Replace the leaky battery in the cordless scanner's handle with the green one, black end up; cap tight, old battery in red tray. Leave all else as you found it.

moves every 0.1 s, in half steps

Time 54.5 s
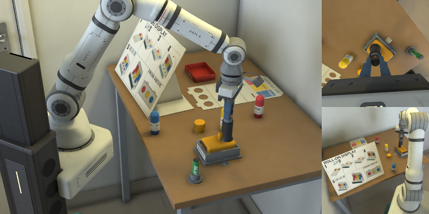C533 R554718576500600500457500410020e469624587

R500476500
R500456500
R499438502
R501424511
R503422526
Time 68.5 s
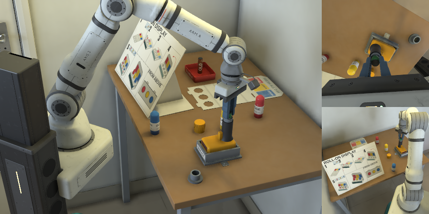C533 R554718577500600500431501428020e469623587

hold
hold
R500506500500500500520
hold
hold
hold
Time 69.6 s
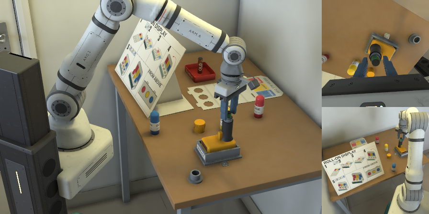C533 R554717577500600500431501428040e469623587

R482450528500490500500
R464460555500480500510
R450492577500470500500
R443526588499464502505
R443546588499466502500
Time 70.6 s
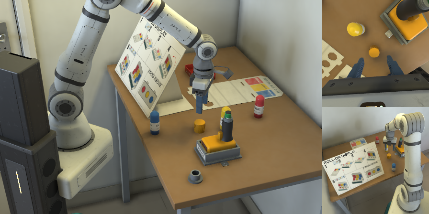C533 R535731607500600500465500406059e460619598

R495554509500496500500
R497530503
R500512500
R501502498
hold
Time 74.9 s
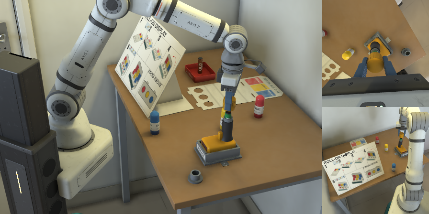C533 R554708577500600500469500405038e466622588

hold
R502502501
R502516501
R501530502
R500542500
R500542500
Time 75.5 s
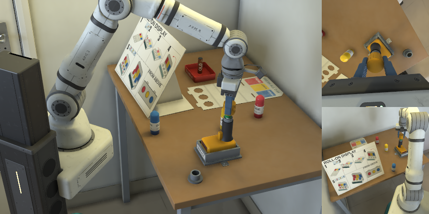C533 R554713577500600500469500405038e468623587

R498534499
R500522500
R498516499
hold
hold
R500510500
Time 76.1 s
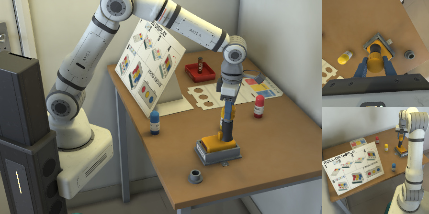C533 R554717577500600500469500405038e469624587

R500504500
R498500501
R498496501
R498494501
hold
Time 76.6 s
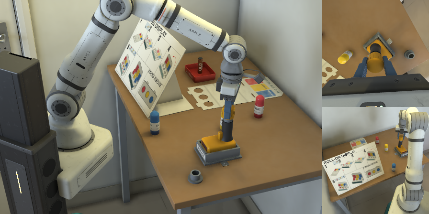C533 R554716577500600500469500405038e469623587

hold
hold
R501502498
hold
R501506498
R500508500
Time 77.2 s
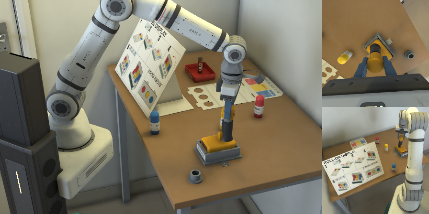C533 R554717576500600500469500405038e469623587

R500512500
R500512500
hold
hold
hold
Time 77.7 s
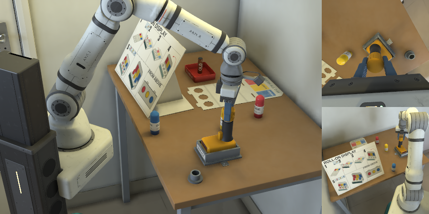C533 R554718576500600500469500405038e469624587

R500504500500532500500
R500506500500566500500
R500506500500592500500
R500506500500606500500
R500506500500614500500
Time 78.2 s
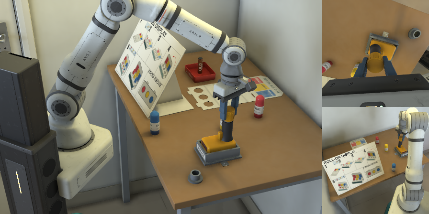C533 R554718576500600500416500446038e469624587

R500506500500616500500
R500506500498616499500
R500506500498616499500
R500506500498616499500
R500506500498616501500
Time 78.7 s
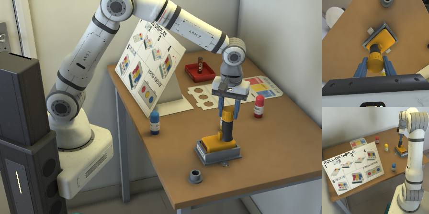C533 R554718577500600500406500535038e469624587

R500506500498616501500
R500506500498616501500
R501506498498616501500
R501506498498616501500
R500506500498616501500
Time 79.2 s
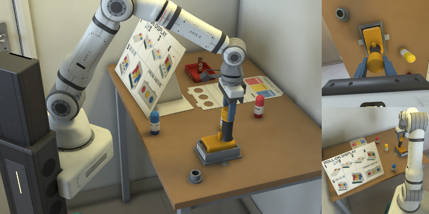C533 R554718577500600501481500598038e469624587

R500506500498616501500
R501506498498616501500
R501506498498616501500
R499506498499616502500
R498506499499616502500
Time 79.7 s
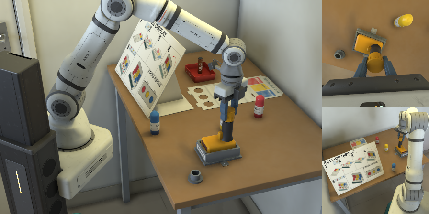C533 R554718576501600501581499559038e469624587

R498506499499616502500
R500506500499616502500
R500506500499616502500
R500506500499616502500
R500506500499616502500
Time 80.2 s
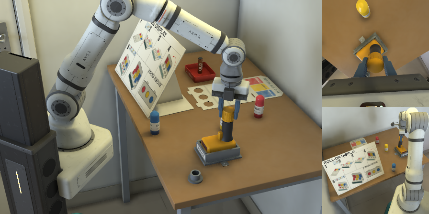C533 R554719577501600500596499472038e469624587

R500506500499616502500
R500506500499616502500
R500506500499614502500
R500506500499602502500
R500506500500584500510
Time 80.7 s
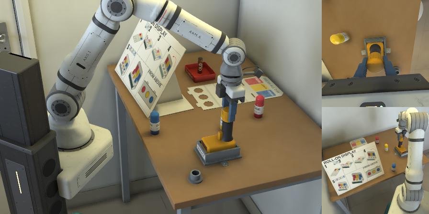C533 R554719577501600500522499402038e469624587

R500506500502552501500
hold
hold
R500498500500496500500
R500498500500472500500
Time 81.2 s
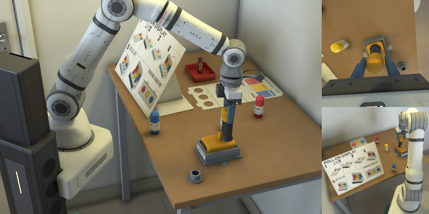C533 R554719577500600500510500400048e470624587

R500498500500444500500
R500498500500418500500
R500498500500404500500
R500500500500396500500
R500500500502394501500
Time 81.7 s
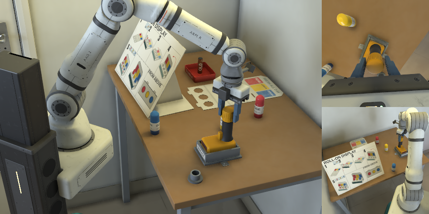C533 R554719577500600500578500437048e470624587

R500498500502394501500
R500498500500396500500
R500500500500394500500
R498500499502394501500
R500500500502394501500
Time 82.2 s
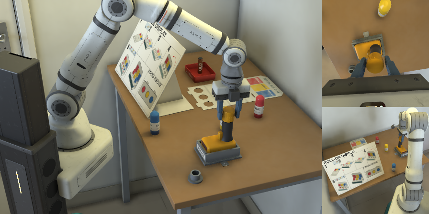C533 R554719576500600500597500526048e470624587

R500498500500396500500
R500498500500394500500
R500500500502394501500
R500500500502394501500
R500500500500396500500
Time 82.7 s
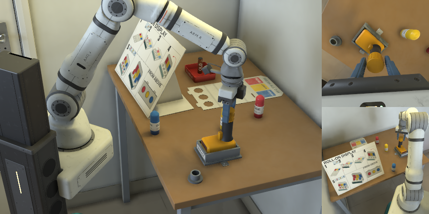C533 R554719576500600500535500594048e470624587

R500498500500394500500
R500498500500396500500
R500498500500408500500
R500500500500426500500
R500500500500456500500
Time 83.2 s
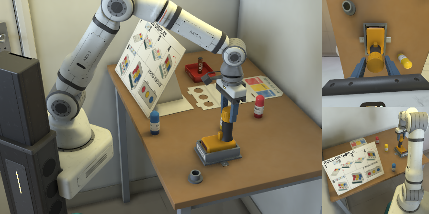C533 R554719577500600500458500591048e470624587

hold
hold
R500500500500500500460
R500500500500500500460
R500500500500500500460
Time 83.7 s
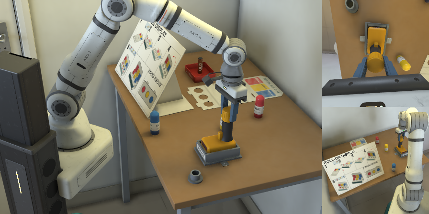C533 R554719577500600500456500590039e470624587

R500500500500502500460
hold
hold
R500500500500504500500
R500500500500528500500
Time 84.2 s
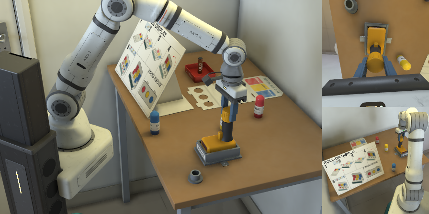C533 R554719577500600499457501590038e470624587

R500500500500556500500
R500500500500582500500
R500500500500596500500
R500500500500604500500
R500500500500606500500
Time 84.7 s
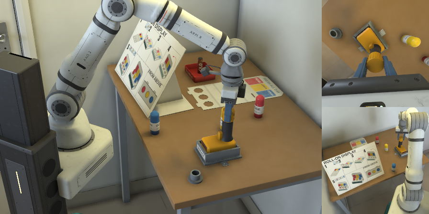C533 R554719576500600500536500593038e470624587

R500500500500606500500
R500500500498606499500
R500500500498606499500
R500500500498604499500
R500500500498604499500
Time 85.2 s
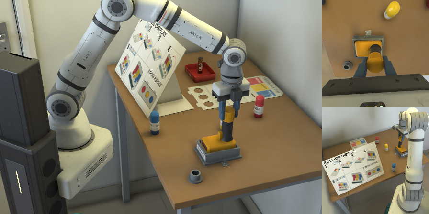C533 R554719577500600500597500526038e470624587

R500500500498606499500
R500500500498606499500
R500500500499606502500
R500500500499606502500
R500500500498606499500
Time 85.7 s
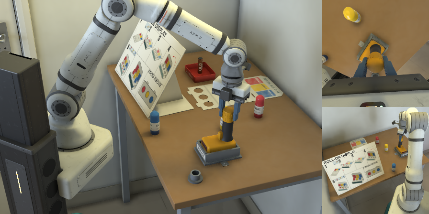C533 R554719576500600501583500444038e470624587

R498500499498606499500
R498500499498604501500
R500500500499592502500
R500500500499574502510
R500500500500544500500
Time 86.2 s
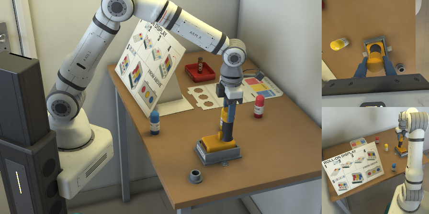C533 R554719576500600500509500400039e470624587

hold
hold
hold
hold
R500500500500472500500
R500500500500442500500
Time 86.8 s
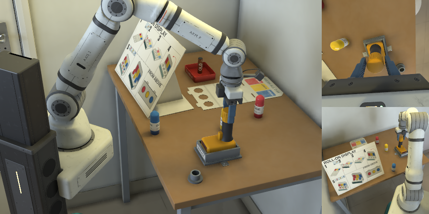C533 R554719576500600500519500402048e470624587

R500500500500416500500
R500500500500402500500
R500500500500396500500
R500500500502396501500
R500500500502394501500
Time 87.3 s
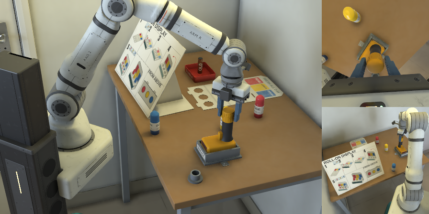C533 R554719576500600500588500452048e470624587

R500500500500394500500
R498498499500394500500
R500498500500394500500
R500500500502394501500
R500500500502394501500
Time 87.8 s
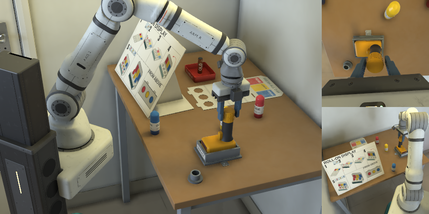C533 R554719577500600500590500544048e470624587

R500500500500396500500
R500500500500396500500
R500500500500394500500
R500500500502394501500
R500498500502394501500
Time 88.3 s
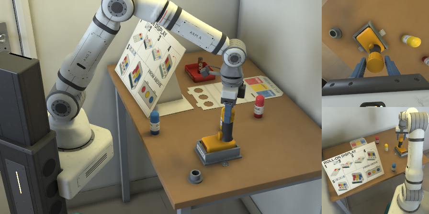C533 R554719576500600500517500598048e470624587

R500500500500398500500
R500500500500408500500
R500500500500426500500
R500500500500456500500
hold
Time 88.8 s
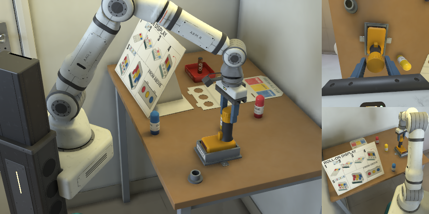C533 R554719576500600500456500590048e470624587

hold
R500498500500500500460
R500498500500500500460
R500500500500500500460
R500500500500500500460
R500500500500500500461
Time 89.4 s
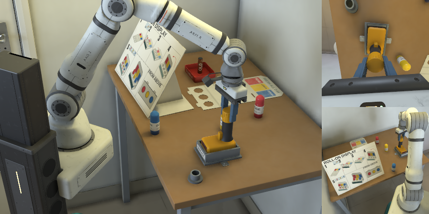C533 R554719576500600500456500590038e470624587

hold
R500500500500506500500
R500500500500530500500
R500500500500558500500
R500500500500582500500
R500500500498598499500
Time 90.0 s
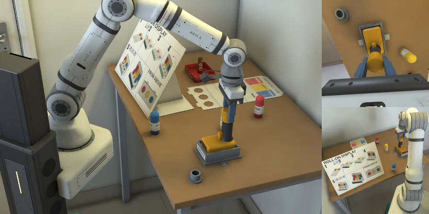C533 R554719576500600500491500600038e470624587

R500500500498606499500
R500500500498606501500
R500500500499606502500
R498502499500608500500
R498502499498608499500
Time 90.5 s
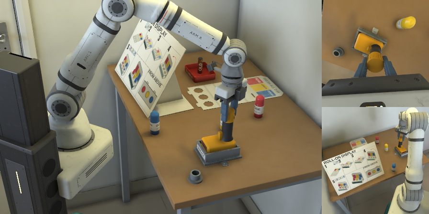C533 R554719576500600500576500565038e470624587

R499502502498608501500
R500500500499606502500
R500502500499606502500
R498502499500608500500
R499502502498608501500
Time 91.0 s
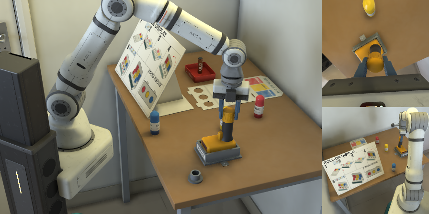C533 R554719576501600500597500476038e470624587

R499500502499608502500
R499502502499604502500
R500502500500590500500
R500500500500576500500
R500500500499566502500
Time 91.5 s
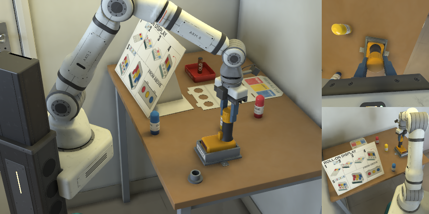C533 R554719576501600500552500414038e470624587

R499500502499560502500
R499500502500552500500
R498502501500546500500
R496502501500530500500
hold
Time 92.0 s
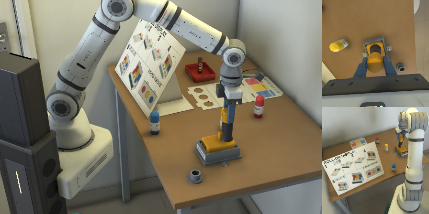C533 R554719576501600499509499400038e469624587

R499502502
hold
R499502502501504502522
hold
hold
hold
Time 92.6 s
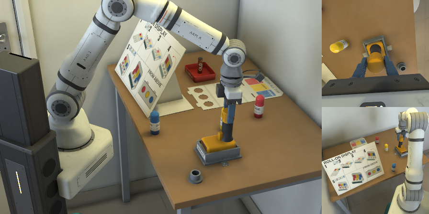C533 R554720576500600500508500400043e470624587

hold
hold
R500496500
R500486500
R500472500
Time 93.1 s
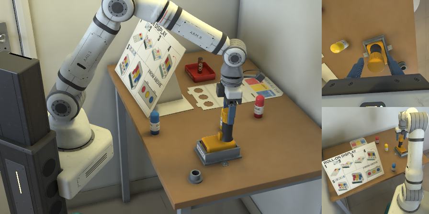C533 R554719577500600500507500400060e470624587

R498448499
R496428501
R477414502
R455416504
R434428507
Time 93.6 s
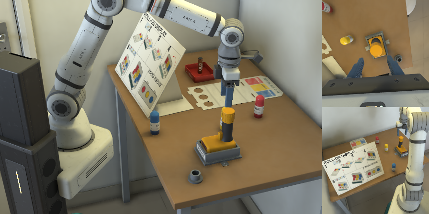C533 R549701577500600500507500400060e460619588

R428446507
R440464506
R462478504
R483492502
R496498501
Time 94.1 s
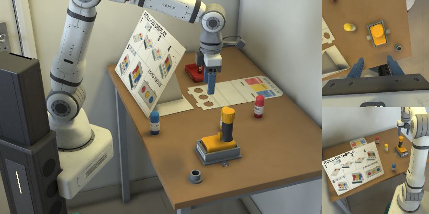C533 R537692579500600500507500400060e447614590

hold
hold
hold
hold
hold
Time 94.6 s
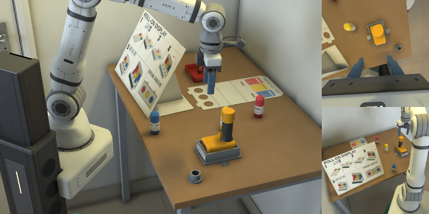C533 R537692579500600500507500400060e447614590

hold
hold
hold
hold
hold
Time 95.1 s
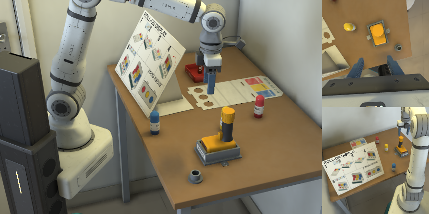C533 R537692579500600500507500400060e447614590

done
